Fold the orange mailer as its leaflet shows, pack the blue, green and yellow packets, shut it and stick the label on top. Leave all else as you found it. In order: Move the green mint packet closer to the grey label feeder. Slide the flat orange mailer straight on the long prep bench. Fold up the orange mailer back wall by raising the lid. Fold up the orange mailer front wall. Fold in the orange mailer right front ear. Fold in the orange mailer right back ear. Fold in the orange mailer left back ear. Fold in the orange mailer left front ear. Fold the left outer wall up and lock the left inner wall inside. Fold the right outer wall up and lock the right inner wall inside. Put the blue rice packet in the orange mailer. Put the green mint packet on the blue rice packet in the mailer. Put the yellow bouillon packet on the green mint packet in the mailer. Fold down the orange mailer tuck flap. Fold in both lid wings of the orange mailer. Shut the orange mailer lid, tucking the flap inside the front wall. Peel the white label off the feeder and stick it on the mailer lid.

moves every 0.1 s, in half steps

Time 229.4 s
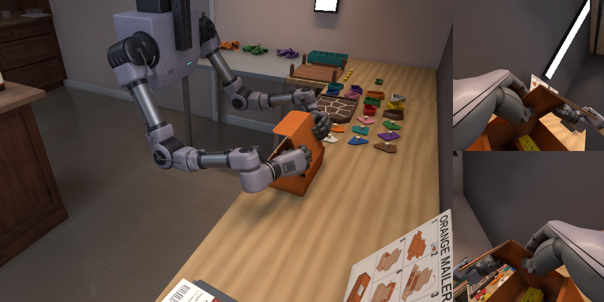C530 R557638494536521591588460475003t515539623i521556624m505557624r488559621l469563609e448644495 L576638529444521420430540559005t515461623i522441624m505440624r488439621l469441610e513642617

R464534520477490467500t501509497m500493497r500498499 L465532517486508462500
R467536517477492469500 L469534516484508465500t502487496
R471536516478492471500t501510497i500497499 L473534515487508466500m500503499r500502499l501502499
R478530512484494479500 L480528511491506475500t503486495i500502499
R486522508490496486500 L487520506494504487500t503485494i500501500
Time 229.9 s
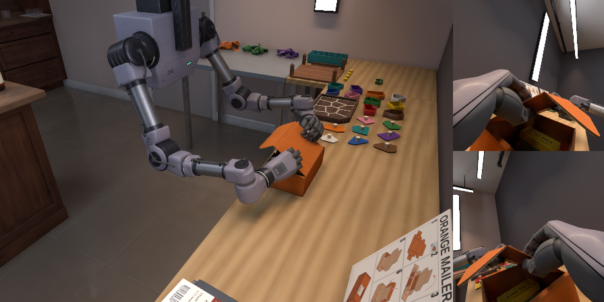C530 R551645497537528589575434490004t514537624i521555623m505558624r488560621l469563609e445644494 L569646533447529420451566556006t513463624i521443624m505440625r488438621l469440609e512643620

L493512504498502494500r500502500l501502500
R493510504498498501500 L494508502500502500500t504485494l501502500
Rt503512496i500499500r500498499 L496504501
Lr500503499l501503499
R498502501500500500500
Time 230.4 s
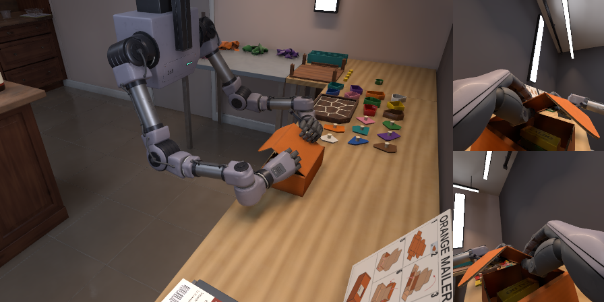C530 R550646498538529588572431492004t515538624i521555624m505558625r488560621l469563609e445644494 L569647533447529420454569556006t513462624i521443624m505440625r488438622l469439609e513643620

hold
Ll501502500
Li500502499
R498500501500500500500
Ll501503499
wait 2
Lt504486495l501502500
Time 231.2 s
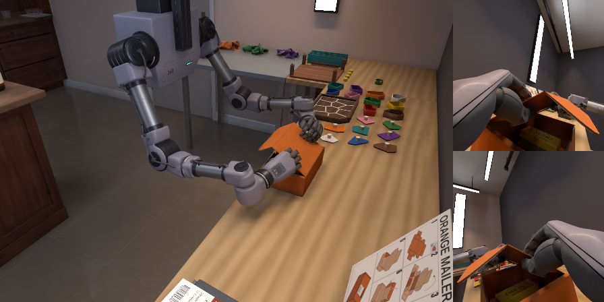C530 R550646497538529588571430492004t515538624i521555624m505558624r488560621l469563609e445644494 L569646533447529420454569556006t514462623i521442624m505439625r488438622l469439609e513643620

R496504501501498504500t501506499i500499500m500496499r500499500 Lt502493498i500501500m500502500r500501500l501501500
R494508502502498506500t500499500i500501500m500500501r500501500 Lt500501500i500499500m500500501r500499500l500501500
Rm500501500l500501500 Lm500499500l500499500
Ri500501500 L498504501r500499500
Rt501501499i500501500m500501499r500500499l500502500 Lt500500499i500498500m500498499r500499500l500499500
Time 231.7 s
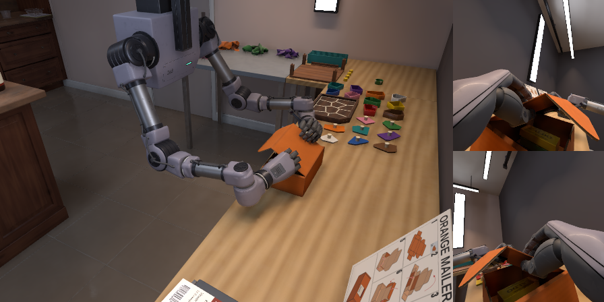C530 R550647498537529588573432492010t514534624i521557624m505560625r488562621l468563609e445644494 L569647533447529420453569556010t513465624i522441624m505438625r488436622l469437610e513643620

Rt501501499i500502500m500501499r500501500l500502500 Li500498500r500498500l500499500
Rt501496499i501506500m500505499r500505500l499505500 Lt501505500i501494501m500494500r500495500l499497500
Rt501491500i501512501m500509500r499507500l498508500 Lt502511500i501490501m500491500r499491500l498493500
Rt502486500i502517501m500513501r499508500l498511500 Lt502517500i501487501m500487500r499488499l498492500
R501502502t501483500i502519500m500516500r499511500l498511500 Lt502519500i501486501m500488501r499488499l497486499
